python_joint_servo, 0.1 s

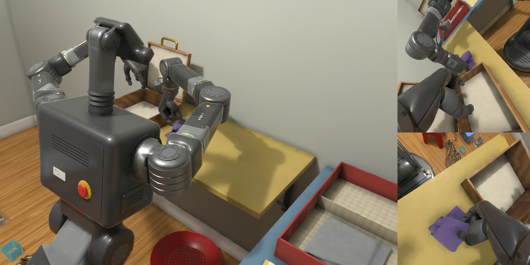R joints 104 -12 -87 58 92 -93 -32, 497 107 55, 11 -59 -80, -15 79 -60, 10, tips 15 29 124, 15 66 125, 7 43 71, -10 40 63, -21 39 57. L joints 95 65 -58 97 112 -91 -54, 484 306 163, 16 9 -98, -5 99 9, 35, tips 15 -12 124, 15 -81 125, 6 -43 74, -10 -40 66, -22 -39 60. Torso joints 167. Base. Camera -426 -638 733, 70 49 -52, 59 -81 3
right.servo_j([1.818, -0.205, -1.522, 1.004, 1.607, -1.626, -0.550])
right.gripper.move(0.010)
right.move_thumb(0.015, 0.029, 0.124)
right.move_index(0.015, 0.066, 0.125)
right.move_middle(0.007, 0.043, 0.071)
right.move_ring(-0.010, 0.040, 0.063)
right.move_little(-0.021, 0.039, 0.057)
left.servo_j([1.653, 1.130, -1.005, 1.687, 1.950, -1.589, -0.946])
left.gripper.move(0.035)
left.move_thumb(0.015, -0.012, 0.124)
left.move_index(0.015, -0.081, 0.125)
left.move_middle(0.006, -0.043, 0.074)
left.move_ring(-0.010, -0.040, 0.066)
left.move_little(-0.022, -0.039, 0.060)
torso.move(0.167)
base.move(0.000, 0.000, 0.000)

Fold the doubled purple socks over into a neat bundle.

right.servo_j([1.825, -0.196, -1.494, 1.017, 1.616, -1.613, -0.544])
right.gripper.move(0.020)
right.move_thumb(0.015, 0.023, 0.124)
right.move_index(0.015, 0.070, 0.125)
right.move_middle(0.007, 0.043, 0.073)
right.move_ring(-0.010, 0.040, 0.064)
right.move_little(-0.021, 0.039, 0.059)
left.move_index(0.015, -0.082, 0.125)
left.move_little(-0.021, -0.039, 0.060)
